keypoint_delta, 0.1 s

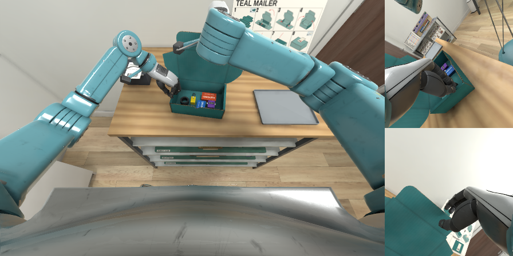R 66 237 451, 10 82 57, 13 -58 81, 30, tips 15 24 124, 21 69 125, 4 69 126. L -88 433 388, 2 100 9, -99 0 16, 0, tips 14 -41 124, 21 -49 125, 4 -51 125. Base. Head 0 62. Camera 526, 0 88 47, 100 0 0

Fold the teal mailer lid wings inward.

R505495529499503497501497504t500500500i500500500m500500500 L500500500t501495499i500499500m500501500
